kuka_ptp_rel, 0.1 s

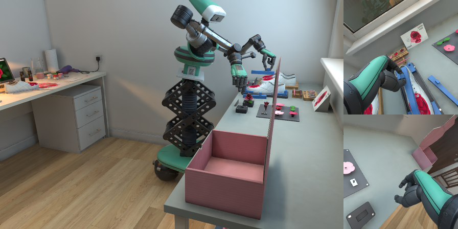R joints 49 138 -63 139 63 -60 108, 262 -536 143, 0 0 -100, 20 -98 0, 13, tips 15 27 124, 15 67 126, 7 43 74, -10 40 66, -22 40 59. L joints 70 20 -58 109 41 -85 57, 502 -70 174, -3 -21 -98, -95 30 -4, 3, tips 15 -33 124, 16 -57 125, 7 -45 63, -10 -43 56, -22 -41 51. Torso joints 202. Base. Camera 51 -1978 519, -10 94 -34, 99 10 -2

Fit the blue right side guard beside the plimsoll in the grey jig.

R: GRIP(12.7)
L: PTP_REL {A1 -1.54, A2 1.99, A3 0.35, A4 -0.83, A5 -0.13, A6 2.78, A7 -2.09}
L: GRIP(0.0)
